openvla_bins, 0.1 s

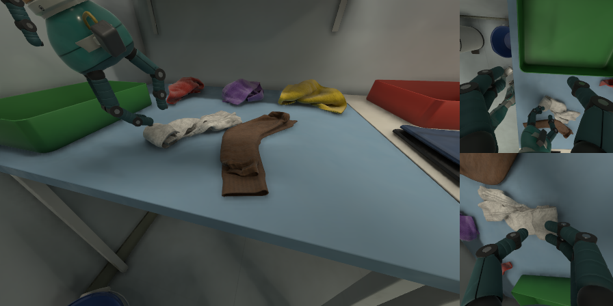R -148 -82 290, 26 57 78, -59 73 -34, 26, tips 0 -22 145, 12 21 146, -12 22 147. L -373 -178 231, 0 81 58, 25 -57 79, 100, tips 0 59 146, 12 -58 147, -12 -58 147. Base. Head -20 35. Camera 174, 0 -81 -58

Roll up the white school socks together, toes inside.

126 131 128 124 121 130 39 128 125 129 128 130 128 128 129 128 128 128 128 128 128 128 202 128 128 128 128 128 128 128 128 128 128 128 128 128 128
